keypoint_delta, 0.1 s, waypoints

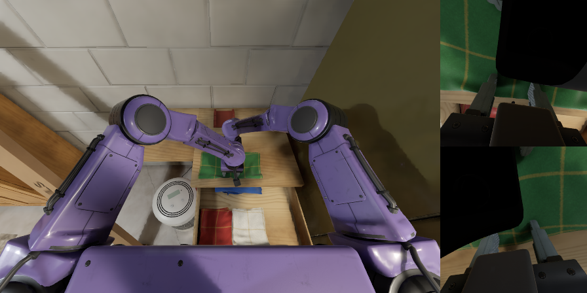R 54 666 429, 0 100 2, -100 0 2, 54. L 52 665 315, 0 100 9, 100 0 -3, 54. Base. Head 0 54. Camera 1530, 0 81 58, 100 0 0

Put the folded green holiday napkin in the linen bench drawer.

R501504501491500499506500498 L500504500492500501508500499 B500500500 E500499
